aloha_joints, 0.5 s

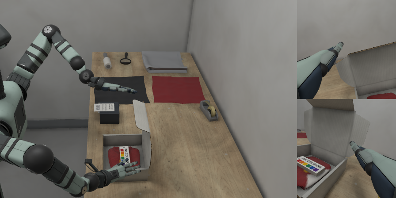R joints 120 39 9 107 -38 10 -33, 553 -153 989, 16 69 -71, 95 9 31, 23, tips 46 87 63, 22 120 82, 4 126 90, -14 122 81. L joints 146 40 39 123 25 27 7, 562 123 1162, 41 -53 -74, -91 -28 -30, 25, tips 47 -87 62, 23 -120 81, 3 -129 86, -15 -119 85. Torso joints 771. Base. Camera 511 -1182 2041, 12 83 -55, 99 -10 6
[2.554, 0.700, 0.679, 2.140, 0.436, 0.470, 0.117, 0.31, 0.047, -0.087, 0.062, 0.023, -0.120, 0.081, 0.003, -0.129, 0.086, -0.015, -0.119, 0.085, 2.102, 0.675, 0.165, 1.861, -0.668, 0.175, -0.573, 0.28, 0.046, 0.087, 0.063, 0.022, 0.120, 0.082, 0.004, 0.126, 0.090, -0.014, 0.122, 0.081, 0.771, 0.000, 0.000, 0.000]

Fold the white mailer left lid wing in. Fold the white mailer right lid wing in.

[2.447, 0.918, 0.637, 2.147, 0.236, 0.475, 0.159, 0.31, 0.047, -0.087, 0.063, 0.023, -0.120, 0.081, 0.003, -0.129, 0.086, -0.015, -0.122, 0.081, 2.127, 0.755, 0.232, 1.905, -0.621, 0.246, -0.265, 0.29, 0.047, 0.087, 0.063, 0.022, 0.120, 0.082, 0.004, 0.128, 0.086, -0.015, 0.121, 0.082, 0.771, 0.000, 0.000, 0.000]
